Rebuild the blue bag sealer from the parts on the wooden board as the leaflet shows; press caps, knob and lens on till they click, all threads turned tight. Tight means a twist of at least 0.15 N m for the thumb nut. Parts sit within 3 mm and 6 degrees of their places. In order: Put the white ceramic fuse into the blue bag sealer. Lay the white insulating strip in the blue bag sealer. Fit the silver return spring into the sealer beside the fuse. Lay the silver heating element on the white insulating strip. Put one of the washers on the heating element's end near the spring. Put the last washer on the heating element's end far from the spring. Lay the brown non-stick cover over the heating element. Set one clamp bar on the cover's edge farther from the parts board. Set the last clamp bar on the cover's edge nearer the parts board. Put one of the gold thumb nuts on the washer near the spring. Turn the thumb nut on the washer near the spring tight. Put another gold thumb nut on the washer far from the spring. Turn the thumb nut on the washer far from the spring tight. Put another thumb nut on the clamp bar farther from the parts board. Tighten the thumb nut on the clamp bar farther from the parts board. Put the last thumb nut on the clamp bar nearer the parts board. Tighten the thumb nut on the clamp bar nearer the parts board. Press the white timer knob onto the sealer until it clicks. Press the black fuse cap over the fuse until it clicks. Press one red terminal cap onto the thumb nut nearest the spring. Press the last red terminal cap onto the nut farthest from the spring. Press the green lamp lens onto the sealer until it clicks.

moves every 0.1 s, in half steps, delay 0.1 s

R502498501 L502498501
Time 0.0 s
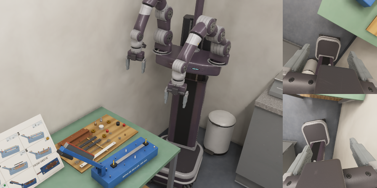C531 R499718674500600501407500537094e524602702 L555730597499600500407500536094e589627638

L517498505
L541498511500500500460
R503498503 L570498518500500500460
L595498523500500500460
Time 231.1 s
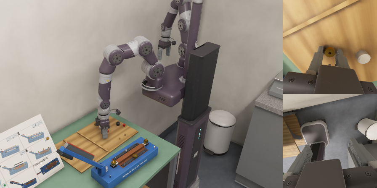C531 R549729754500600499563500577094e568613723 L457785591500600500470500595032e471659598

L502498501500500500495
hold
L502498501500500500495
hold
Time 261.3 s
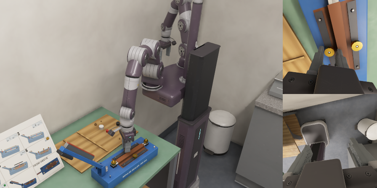C531 R549729754500600500563500577094e568613723 L491770546500600500546500411026e501648572

L502498501500498500500
L502498501498518499495
Re500500500 L502498501500552500500e502504507
L500498500500584500500
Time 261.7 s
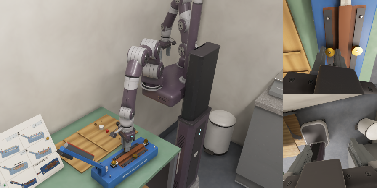C531 R549729754500600499563500577094e568613723 L491770547500600500554500416022e501648572

L500498500500602500500
L500500500500606500500
L502500501500604500500
L502498501499602502500
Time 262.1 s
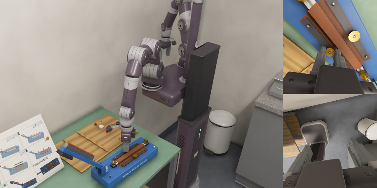C531 R549729754500600499563500577094e568613723 L491770547500600500490500401022e501649573

L502498501499604502500
L502498501500606500500
L500498500500606500500
L500500500500604500500
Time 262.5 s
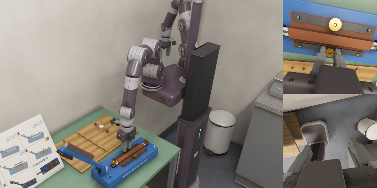C531 R549729754500600500563500577094e568613723 L491770546500600499419499442022e501649573

L500500500500604500500
L499498502500604500500
L501498502500604500500
L501498502500604500500
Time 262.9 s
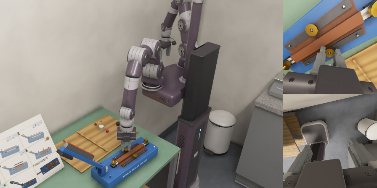C531 R549729754500600500563500577094e568613723 L491770546500600500400500503022e501649573

L501500502500604500500
L502498501501596498500
L502498501501562498500
L502498501500526500500
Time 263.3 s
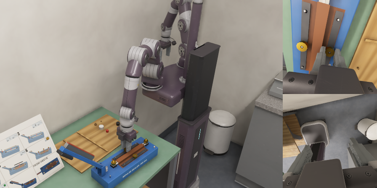C531 R549729754500600500563500577094e568613723 L491770546500600500428500569022e501649573

hold
hold
L500498500500498500510
L500498500500498500508
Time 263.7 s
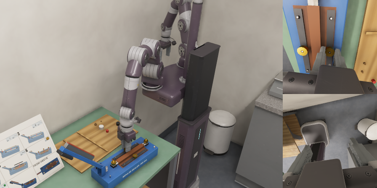C531 R549729754500600500563500577094e568613723 L491770547500600500437500577022e501649573

L502498501500506500500
L502498501500544500500
L500496500500584500500
L499498502500604500500
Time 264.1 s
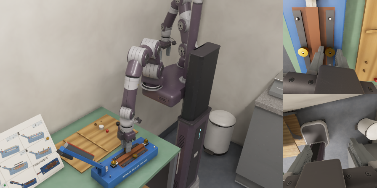C531 R549729754500600500563500577094e568613723 L491770546500600500446500584030e501649572

L499498502500600500497
L495498503500566500500
L489498501
L491504502
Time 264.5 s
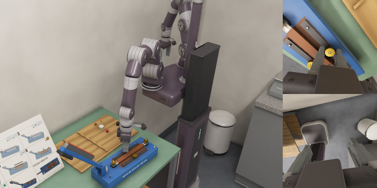C531 R549729754500600500563500577094e568613723 L490770547500600500509500600027e500649573

L498506501
L499504502
hold
hold
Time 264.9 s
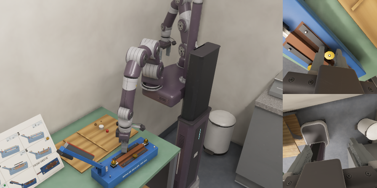C531 R549729754500600500563500577094e568613723 L489771546500600500509500600027e500649572

L502500501500500500493
hold
L500498500499500502493
hold
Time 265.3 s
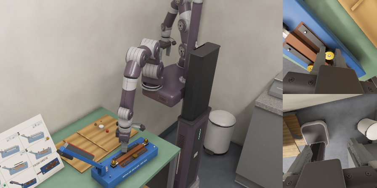C531 R549729754500600499563500577094e568613723 L489771547500600500509500600023e500650572

L500498500500504500493
L502498501500516500500
L502498501500530500500
L501498502500538500500
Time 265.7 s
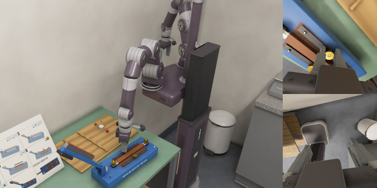C531 R549729754500600500563500577094e568613723 L489771547500600500514500599022e500650572

L501498502500540500500
L501498502500540500500
L501498502500540500500
L502498501500538500500
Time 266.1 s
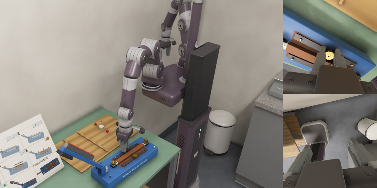C531 R549729754500600500563500577094e568613723 L489771547500600500541500591022e500649572

L502498501500538500500
L502498501500540500500
L502498501500540500500
L502498501499538502500
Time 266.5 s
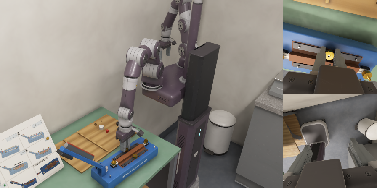C531 R549729754500600499563500577094e568613723 L489771548500600500565500576022e500649572

L502498501499538502500
L502498501500538500500
L504498501498540499500
L504498501498540499500
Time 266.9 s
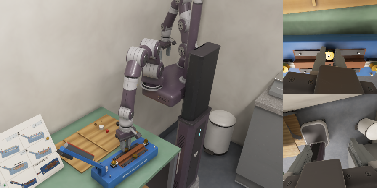C531 R549729754500600499563500577094e568613723 L490771548500600500583500556022e500649572

L502498501500538500500
L502498501500526500500
hold
hold
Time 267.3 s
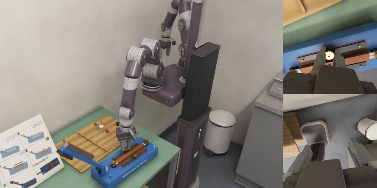C531 R549729754500600500563500577094e568613723 L490771548500600500594500534022e500649573

L500498500500502500510
L500498500500502500504
L501496502500500500500
L498482508
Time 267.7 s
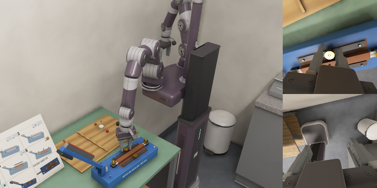C531 R549729754500600500563500577094e568613723 L490771548500600500594500533030e500649573

L492470516500496500500
L474474537500492500500
L458488559500488500512
L445500577500484500500
